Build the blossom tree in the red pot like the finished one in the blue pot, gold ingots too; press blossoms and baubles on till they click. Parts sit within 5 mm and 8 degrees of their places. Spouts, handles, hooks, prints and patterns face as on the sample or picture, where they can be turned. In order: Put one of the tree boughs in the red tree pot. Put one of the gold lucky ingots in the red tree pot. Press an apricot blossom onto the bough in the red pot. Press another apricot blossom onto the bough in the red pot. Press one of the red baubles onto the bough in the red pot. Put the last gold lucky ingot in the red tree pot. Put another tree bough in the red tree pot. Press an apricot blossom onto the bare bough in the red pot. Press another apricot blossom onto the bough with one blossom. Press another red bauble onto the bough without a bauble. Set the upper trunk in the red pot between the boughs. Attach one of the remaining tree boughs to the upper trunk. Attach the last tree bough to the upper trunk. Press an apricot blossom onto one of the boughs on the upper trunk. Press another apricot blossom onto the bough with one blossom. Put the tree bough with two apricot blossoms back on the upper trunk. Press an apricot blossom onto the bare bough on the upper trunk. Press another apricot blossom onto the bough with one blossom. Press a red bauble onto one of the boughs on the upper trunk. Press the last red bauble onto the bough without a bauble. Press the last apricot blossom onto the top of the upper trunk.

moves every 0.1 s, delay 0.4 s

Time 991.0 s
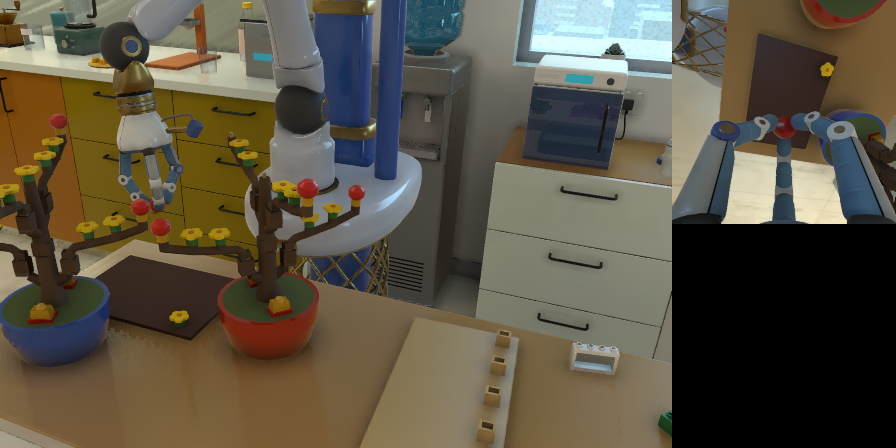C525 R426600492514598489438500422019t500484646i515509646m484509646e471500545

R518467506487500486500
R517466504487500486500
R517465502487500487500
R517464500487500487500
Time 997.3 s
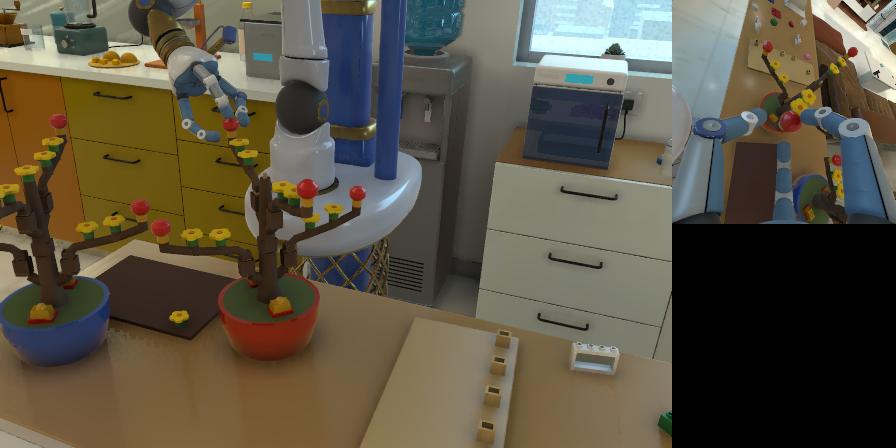C525 R456568494558559443434493425045t500469646i526515646m474515647e481496571

R474521494498492512500
R478526490497490513500
R483530486496489514500
R489531484497489515500
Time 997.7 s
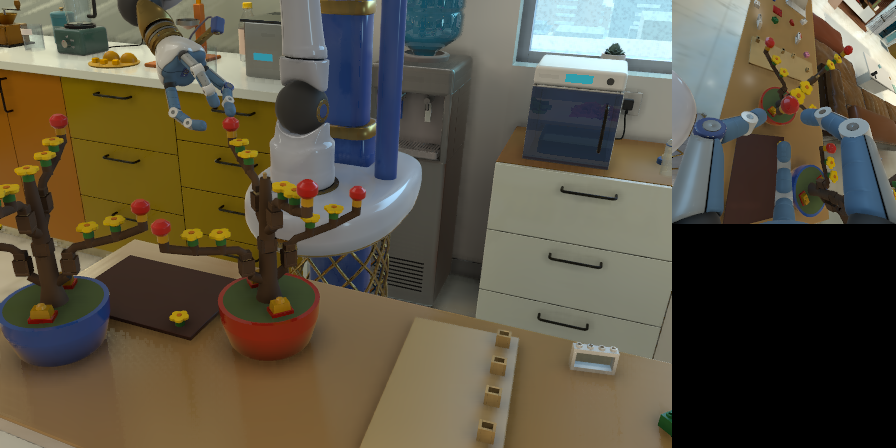C525 R449565498557560443436489424045t500469646i526515646m474515647e480496569

R494530485497489515500
R496528486498489515500
R497528486498489515500
R497528487498488514500
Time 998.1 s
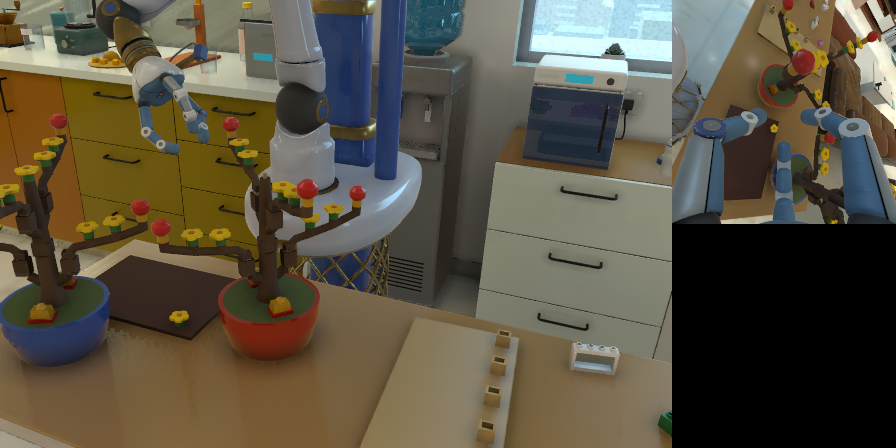C525 R440576494553567448451475417045t500469646i526515646m474515647e472497558

R498527488499488513500
R498527488499488513500
R499527488499488514500
R499526488500487514500e500505482
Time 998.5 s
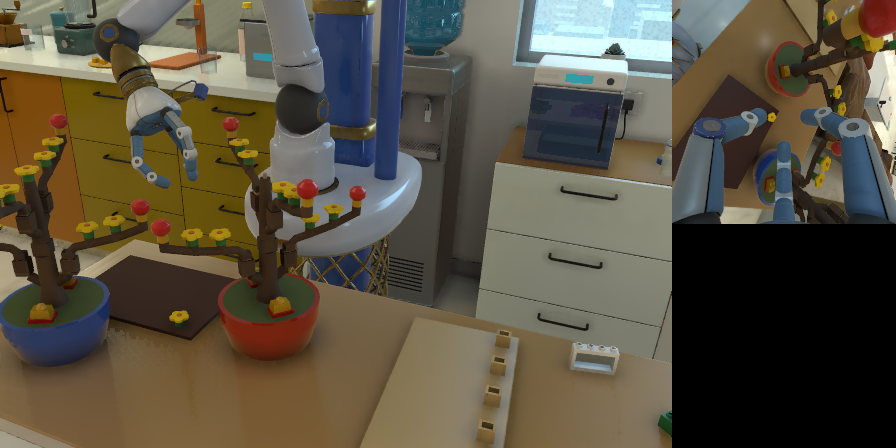C525 R437590488546576454473463411045t500469646i526515646m474515647e469498550

R499525487501487513500
R499526486501487512500
R500525485501487512500
R500525484502486512500
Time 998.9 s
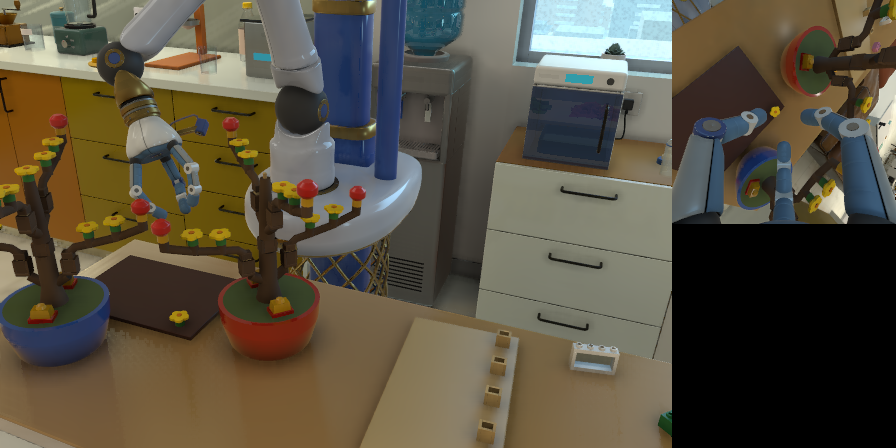C525 R436602483538584461499458409045t500469646i526515646m474515647e467501543

R501525482502486512500
R500523481502486511500
R501522480503487510500
R501520482503489509500
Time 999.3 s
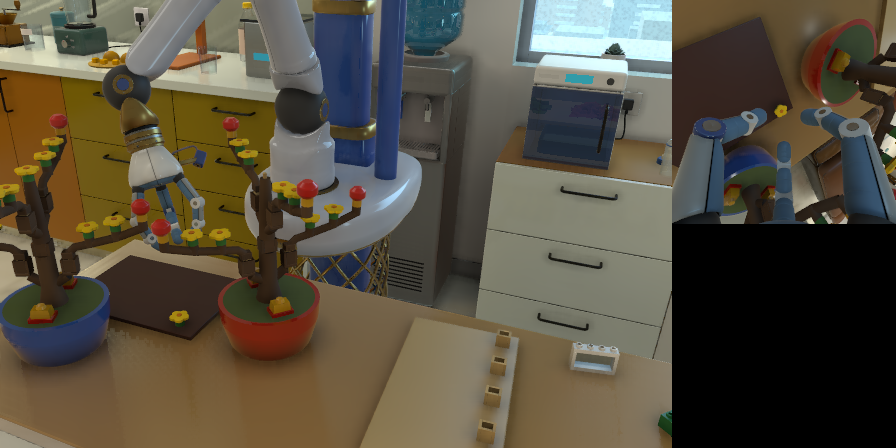C525 R436614477529590469525461411045t500469646i526515646m474515647e467504535

R501517484502491507500
R501513489501494505500
R501510494500497503500
R501506498500499501500
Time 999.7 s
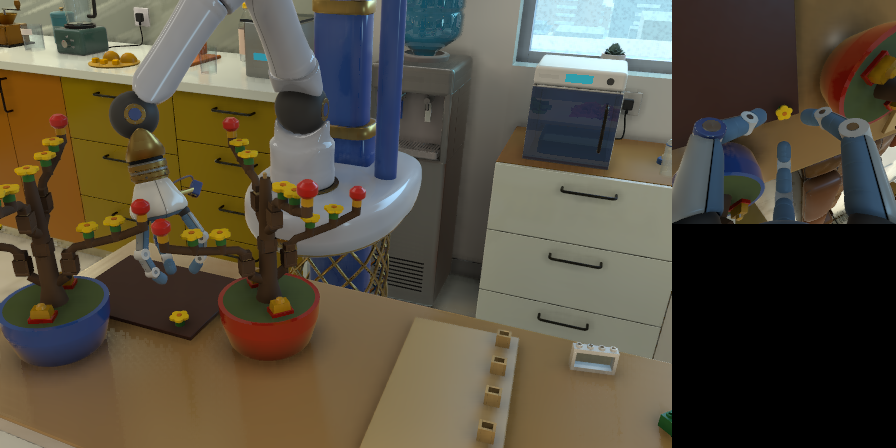C525 R436624469520595478549470418045t500469646i526515646m474515647e467509524

hold
hold
hold
hold
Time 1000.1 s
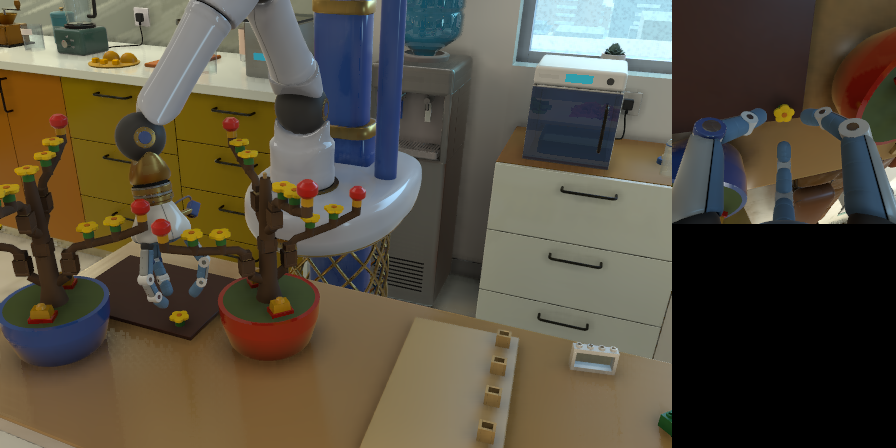C525 R436631464515597481559476423045t500469646i526515646m474515647e467513518

hold
R501505498t500501500
R502511497t500506498i493496498m508495497
R502514497t500502500i499500501m502499500
R502514498t500504499i496498499m505497498
R501511498t500511496i487492494m514492494
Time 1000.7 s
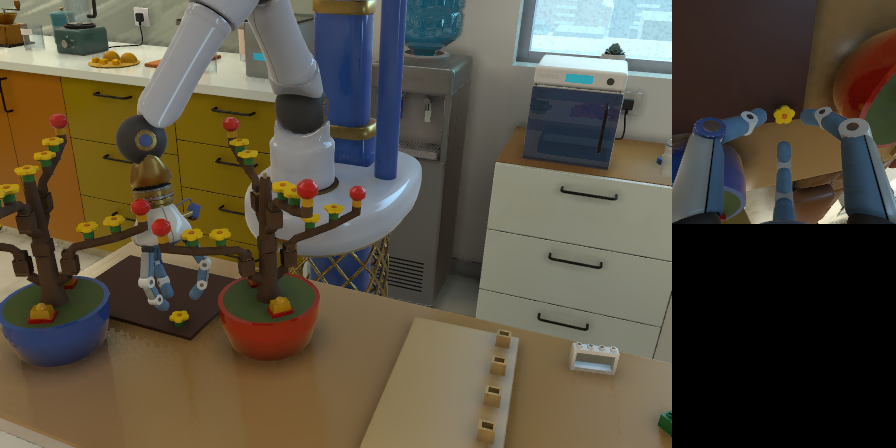C525 R436631464515597482559476423045t500469646i526515646m474515647e467513518

R501508498t500501500i498499500m501499500
R501504499t500506498i492495497m508496497
Rt500494503i507504504m491505504
Ri508505504m491506504
